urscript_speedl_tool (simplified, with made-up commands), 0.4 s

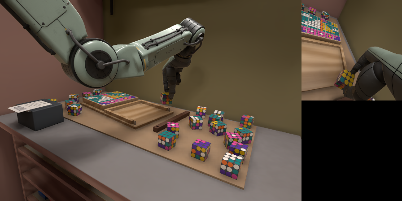R 83 180 728, 0 100 0, -19 0 98, 20, tips 20 29 148, 20 83 150, 8 54 76, -14 51 67. Base. Camera 296, 1 28 96, 100 -4 0

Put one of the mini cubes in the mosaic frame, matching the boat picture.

speedl(in_tool([0.099, 0.189, 0.000, 0.01, 0.00, -0.67]), a=5)
rq_move(245)
set_thumb([0.000, 0.000, 0.000])
set_index([0.000, 0.000, 0.000])
set_middle([0.000, 0.000, 0.000])
set_ring([0.000, 0.000, 0.000])
set_base([0.000, 0.000, 0.000])
